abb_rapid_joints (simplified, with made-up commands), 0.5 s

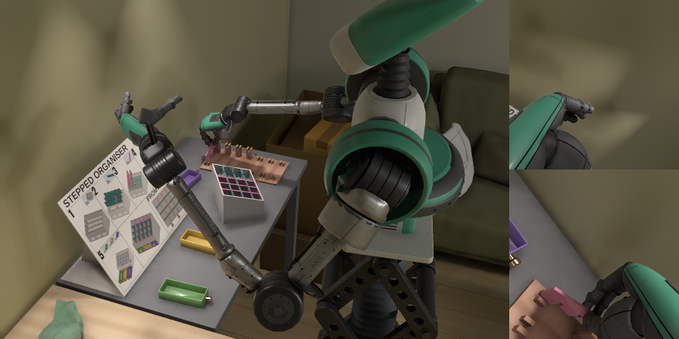R joints 27 44 -22 56 28 -34 2, 561 -557 852, 6 -35 -94, 99 -8 10, 0, tips 15 39 124, 24 53 126, 5 53 125, -10 40 61, -21 40 56. L joints 29 24 -5 113 83 -53 71, 501 75 1333, -4 -98 17, -99 7 13, 96, tips 15 12 123, 21 -106 124, 4 -106 125, -13 -107 122, -28 -104 102. Torso joints 378. Base. Camera 41 1158 1920, 18 -82 -55, -98 -22 1
T_ROB_R: MoveAbsJ [27.5,44.2,-21.9,55.6,28.2,-34.2,1.8], v10, fine, tool0;
T_ROB_R: g_MoveTo 0.0;
T_ROB_R: Set_thumb [15.0,39.4,123.6];
T_ROB_R: Set_index [23.6,53.3,125.6];
T_ROB_R: Set_middle [5.3,53.4,124.6];
T_ROB_R: Set_ring [-9.6,40.4,61.1];
T_ROB_R: Set_little [-21.0,40.3,55.8];
T_ROB_L: MoveAbsJ [29.0,24.2,-5.1,113.5,82.7,-52.6,71.2], v10, fine, tool0;
T_ROB_L: g_MoveTo 96.0;
T_ROB_L: Set_thumb [15.0,12.0,123.1];
T_ROB_L: Set_index [21.1,-105.6,124.2];
T_ROB_L: Set_middle [4.0,-106.2,125.3];
T_ROB_L: Set_ring [-12.6,-106.9,121.5];
T_ROB_L: Set_little [-28.1,-104.4,102.2];
Set_torso [377.6];
Set_base [0.0,0.0,0.0];

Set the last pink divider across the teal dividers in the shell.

T_ROB_R: MoveAbsJ [21.1,54.8,-24.4,66.9,54.8,-31.1,-21.8], v100, fine, tool0;
T_ROB_R: Set_thumb [17.2,55.3,117.6];
T_ROB_R: Set_index [21.8,44.5,122.3];
T_ROB_R: Set_middle [5.1,45.6,120.6];
T_ROB_R: Set_ring [-9.6,41.3,57.5];
T_ROB_R: Set_little [-21.4,41.5,52.0];
